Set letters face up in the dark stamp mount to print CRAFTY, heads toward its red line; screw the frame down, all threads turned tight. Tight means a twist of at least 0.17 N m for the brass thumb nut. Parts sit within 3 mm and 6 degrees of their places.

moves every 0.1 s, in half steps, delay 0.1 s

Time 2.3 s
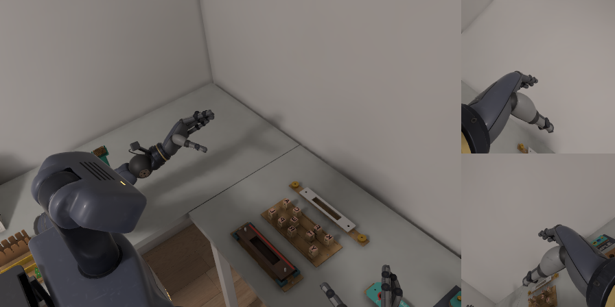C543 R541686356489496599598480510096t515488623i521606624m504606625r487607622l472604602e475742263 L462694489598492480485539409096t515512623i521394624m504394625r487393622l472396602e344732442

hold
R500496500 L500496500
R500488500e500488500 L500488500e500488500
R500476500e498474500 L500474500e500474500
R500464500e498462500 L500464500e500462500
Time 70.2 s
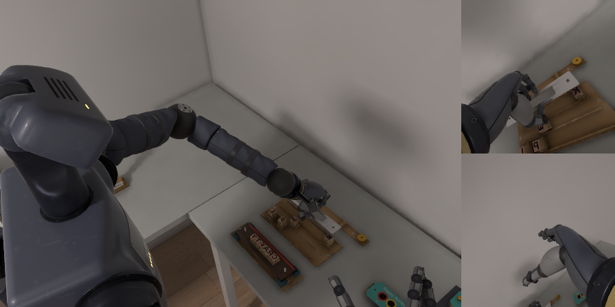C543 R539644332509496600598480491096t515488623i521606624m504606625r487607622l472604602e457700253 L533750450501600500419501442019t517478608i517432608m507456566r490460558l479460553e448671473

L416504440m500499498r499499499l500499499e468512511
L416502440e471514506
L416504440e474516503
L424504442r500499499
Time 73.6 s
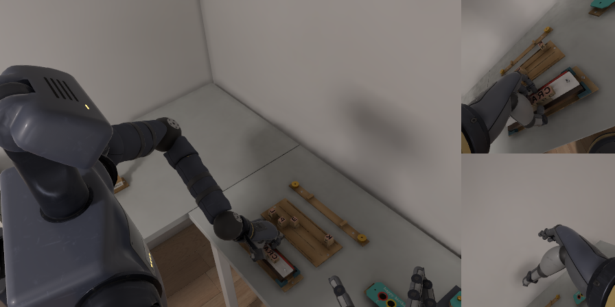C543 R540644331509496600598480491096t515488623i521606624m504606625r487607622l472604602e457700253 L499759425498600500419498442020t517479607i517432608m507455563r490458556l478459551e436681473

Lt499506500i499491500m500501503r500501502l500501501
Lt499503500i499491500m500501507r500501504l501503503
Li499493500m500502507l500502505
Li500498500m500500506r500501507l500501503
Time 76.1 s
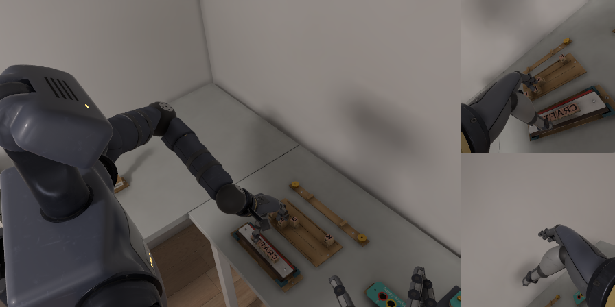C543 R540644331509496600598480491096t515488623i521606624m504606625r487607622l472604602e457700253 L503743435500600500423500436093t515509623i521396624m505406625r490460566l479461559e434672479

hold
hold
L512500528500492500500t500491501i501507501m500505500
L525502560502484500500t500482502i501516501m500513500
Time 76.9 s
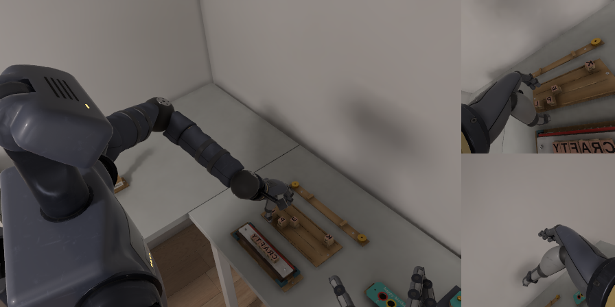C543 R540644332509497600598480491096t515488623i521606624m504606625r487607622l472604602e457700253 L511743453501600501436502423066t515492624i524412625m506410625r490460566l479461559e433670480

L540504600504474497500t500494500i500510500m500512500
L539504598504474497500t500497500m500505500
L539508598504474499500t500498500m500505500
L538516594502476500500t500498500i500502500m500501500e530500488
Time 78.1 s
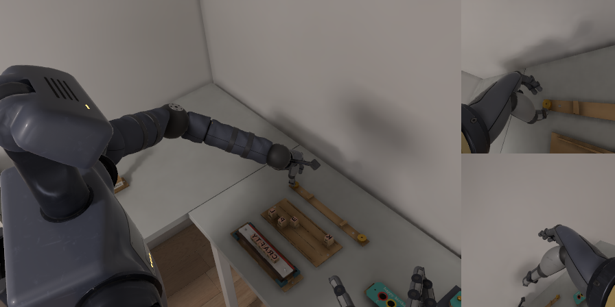C543 R540644331509496600598480491096t515488623i521606624m504606625r487607622l472604602e457700253 L526754493502600505462505408042t515481624i524425625m506424625r490460566l479461559e443672475

hold
L499504494
L498510490
L498512492
L500512498502500500500
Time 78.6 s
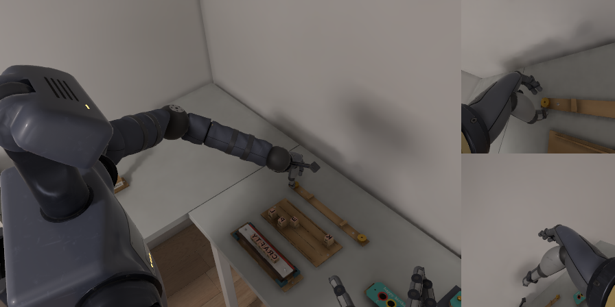C543 R540644332509496600598480491096t515488623i521606624m504606625r487607622l472604602e457700253 L526755492502600505462505408042t515481624i524425625m506424625r490460566l479461559e443673475

L502518500
L500524500
L500520500
L500512500
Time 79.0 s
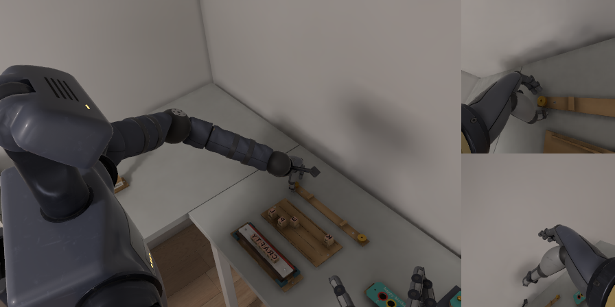C543 R540644331509496600598480491096t515488623i521606624m504606625r487607622l472604602e457700253 L526759492502600505462506408042t515481624i524425625m506424625r490460566l479461559e444675473

hold
L500502500
hold
hold
Lt500496500i500505500m500504500
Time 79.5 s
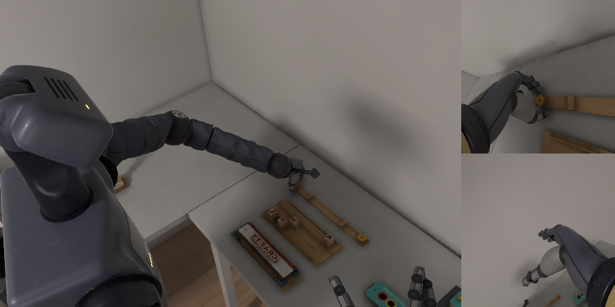C543 R540644331509496600598480491096t515488623i521606624m504606625r487607622l472604602e457700253 L526760491502600505462506408042t515481624i524425625m506424625r490460566l479461559e444676472

Lm500505500
Lt500496500i500505500m500505500
Lt499496500i500506500m500505500
Lt499496500i500505500m500505500
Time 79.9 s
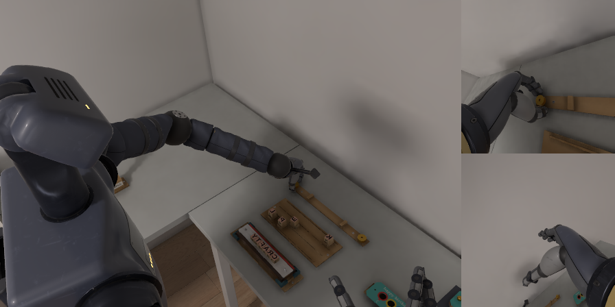C543 R540644331509496600598480491096t515488623i521606624m504606625r487607622l472604602e457700253 L526760491502600505462506408033t516477624i524430626m506430625r490460566l479461559e444676472

Lt500496500i500506500m500505500
Lt500496500i500506500m500505500
Lt500496500i500506500m500505500
Lt500496500i500506500m500505500
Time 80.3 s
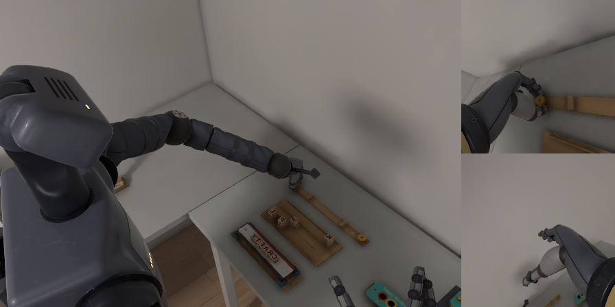C543 R540644332509496600598480491096t515488623i521606624m504606625r487607622l472604602e457700253 L526760491502600505462506408021t515473624i524437626m506436625r490460566l479461559e444676472

Lt500501500i500501500m500502500
Lt500496499i499503499m500501499
Lt501491497i499504498m500503498r500500498l500499498
Lt501487497i499506498m500505498r500500497l501500497
L500492500l501499497
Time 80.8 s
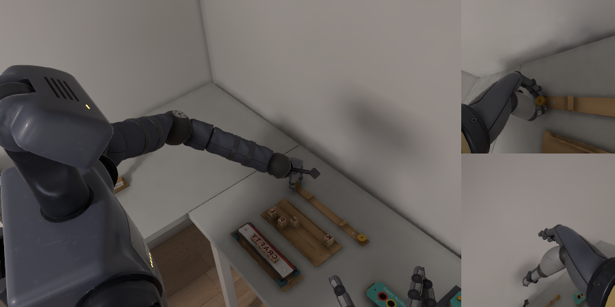C543 R540644332509496600598480491096t515488623i521606624m504606625r487607622l472604602e457700253 L526760492502600505462506408018t515472624i524439626m506438625r490460565l479461559e444676472

L500482500i499507498r500500497l501499498
L500470500m500506498r500500497l500500498
L495460497l500500498e492474518
L479454480500498500500i498506498r500500497l500500498
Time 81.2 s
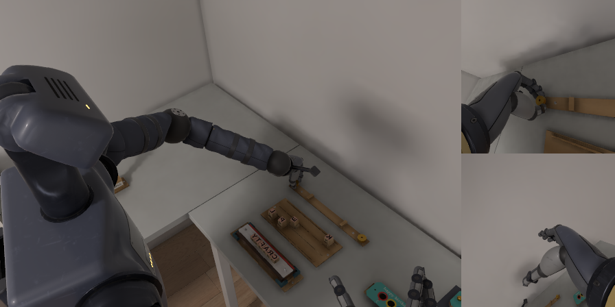C543 R540644332509496600598480491096t515488623i521606624m504606625r487607622l472604602e457700253 L526757491502600505462506408017t515471624i525440625m506438625r490460562l479460556e443674474

L463456459500494500500
L444474440498484500500r500499497l500499498
L434492428498476500500
L431502423500472502500e485516499
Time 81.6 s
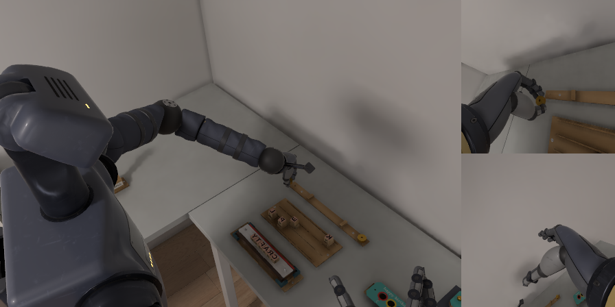C543 R540644332509496600598480491096t515488623i521606624m504606625r487607622l472604602e457700253 L519749484502600505467506406017t515471624i524440625m506438625r490460559l479460553e438671478

L431504423500470502500r500499498l500499498e492518493
L431504423500470502500e492522491
L429504423498470500500e493526487
L429504423498470500500r499498499e495530485
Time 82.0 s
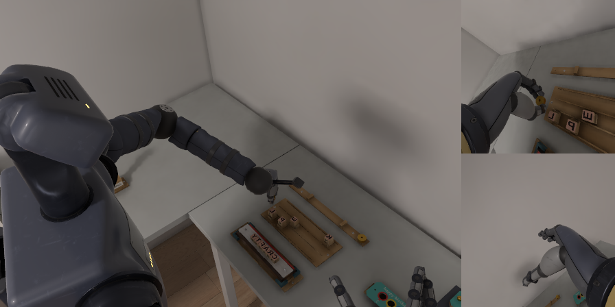C543 R540644332509496600598480491096t515488623i521606624m504606625r487607622l472604602e457700253 L506749470501600506485506401017t515471624i524440625m506438625r490459557l478458551e435675477

L431504425500472502500e498534480
L438504431500474502500e500534480
L449504443500478500500
L465504460500484500500
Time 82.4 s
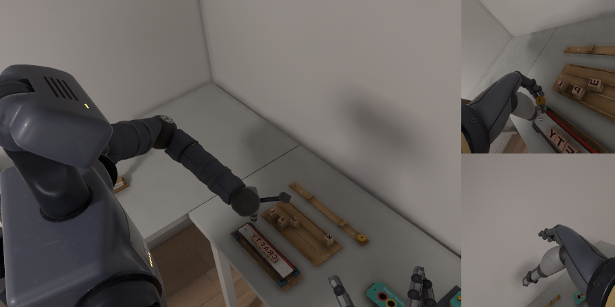C543 R539644331509496600598480491096t515488623i521606624m504606625r487607622l472604602e457700253 L489749452500600506508506400017t515471624i524440625m506438625r490457555l478458551e433681474

L479502476498490502500
L489502488
L497502496
L500502500500500500500
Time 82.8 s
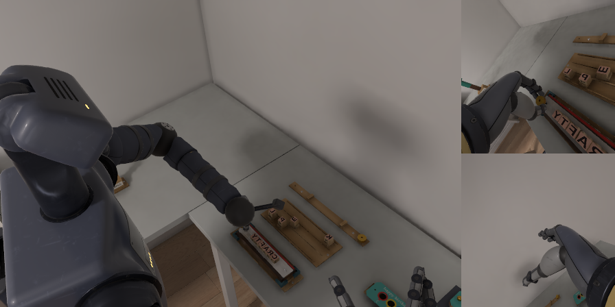C543 R539644331509496600598480491096t515488623i521606624m504606625r487607622l472604602e457700253 L484750446499600505516506401017t515471624i524440625m506438625r490457555l478458551e433685472

hold
hold
L504502497
L507502494
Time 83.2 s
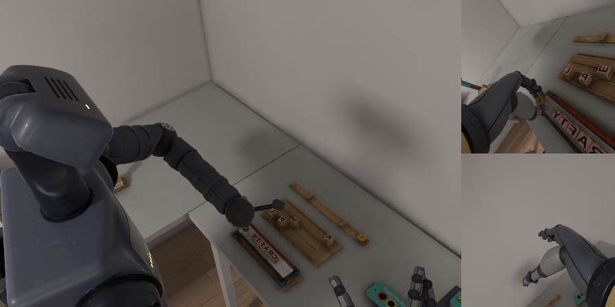C543 R540644331509496600598480491096t515488623i521606624m504606625r487607622l472604602e457700253 L484750446499600506516506401017t515471624i524440625m506438625r490457555l478458551e433685472

L505502495
L502504500
L498506502
L498506500
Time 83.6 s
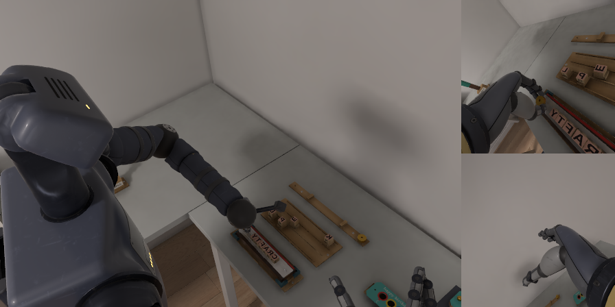C543 R540644331509496600598480491096t515488623i521606624m504606625r487607622l472604602e457700253 L485751445499600505516506401017t515471624i524440625m506438625r490457555l478458551e434685471

L498506500
L500508500
L500508500
L500508500
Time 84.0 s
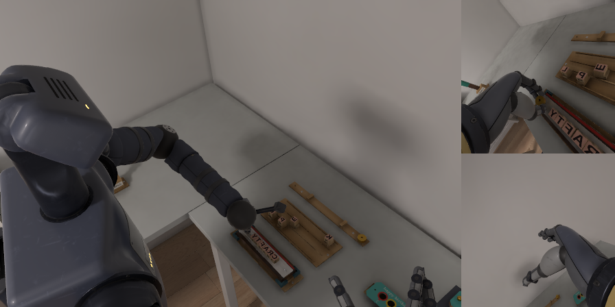C543 R539644331509496600598480491096t515488623i521606624m504606625r487607622l472604602e457700253 L485752445499600506516506401017t515471624i524440625m506438625r490457555l478458551e433686471

L498510500
hold
L498508498
hold
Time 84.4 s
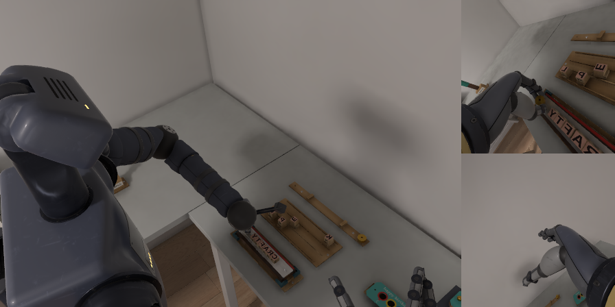C543 R539644331509496600598480491096t515488623i521606624m504606625r487607622l472604602e457700253 L485752446499600506516506401016t515471624i524440625m506439625r490457555l478458551e433686470

hold
L498502498
L498498498
L496496501
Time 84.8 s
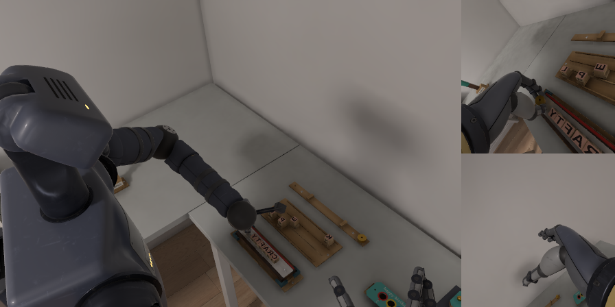C543 R540644331509496600598480491096t515488623i521606624m504606625r487607622l472604602e457700253 L485752445499600506516506401017t515471624i524440625m506438625r490457555l478458551e433686470

L494498501
L496500501
L498504500
L500508500
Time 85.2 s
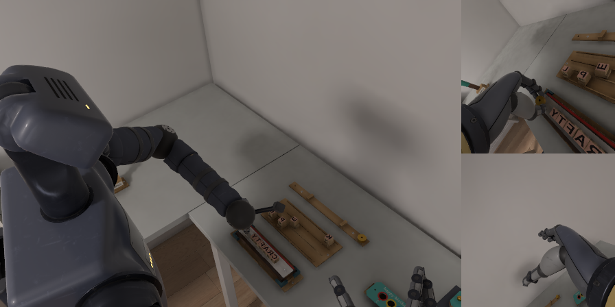C543 R540644331509496600598480491096t515488623i521606624m504606625r487607622l472604602e457700253 L484752446499600505516506401017t515471624i524440625m506438625r490457555l478458551e433686471

L500508500
L500506500
L500506500
hold
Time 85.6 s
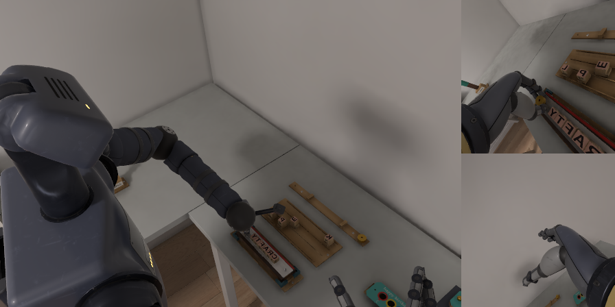C543 R540644331509496600598480491096t515488623i521606624m504606625r487607622l472604602e457700253 L484753446499600506516506401017t515471624i524440625m506438625r490457555l478458551e433686470

L500504500
hold
hold
L500504500500528500500e495484513
L500502500500558500500
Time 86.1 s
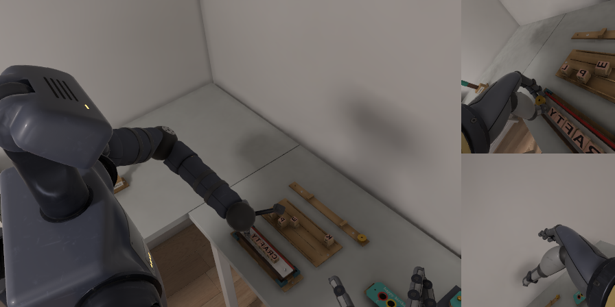C543 R539644331509496600598480491096t515488623i521606624m504606625r487607622l472604602e457700253 L484754446499600506514506401016t515471624i524440625m506438625r490457555l478458551e433686470

L500500502500582500500
L500500502498600500500t499489497i499505499e455442550
L500500500498610500500
L500498502500610500500e437428548
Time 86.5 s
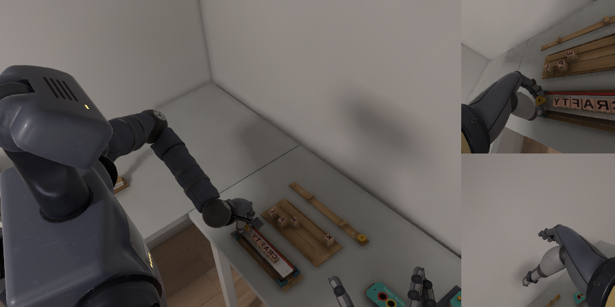C543 R539644331509496600598480491096t515488623i521606624m504606625r487607622l472604602e457700253 L485754445502600504452505412017t515471624i524440626m506438625r490457555l478458551e427678478

L500498502500610500500
L500498502500612500500e440428533
L500498502500612498500
L500500502500610498500e479434519
